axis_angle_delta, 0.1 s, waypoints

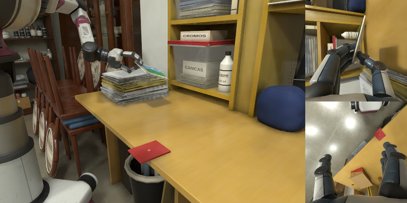R 452 -188 465, 0 0 -100, 0 100 0, 126, tips 0 -75 145, 23 74 147, 0 74 147, -23 74 147. L 386 447 224, 95 17 -27, -26 -6 -96, 0, tips 0 8 144, 23 -5 146, 0 -7 146, -23 -8 146. Camera 631 -498 362, -18 93 -32, 98 18 -2

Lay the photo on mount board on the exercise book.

right position: 0.0 0.1 -0.1; rotation: -0.31 -0.95 0.00 0.1
left position: -3.0 7.4 1.4; rotation: -0.17 0.85 0.49 5.6; thumb: 0.0 -2.3 -1.3; index: 0.0 1.4 -0.7; middle: 0.0 1.1 -0.6; ring: 0.0 1.3 -0.6
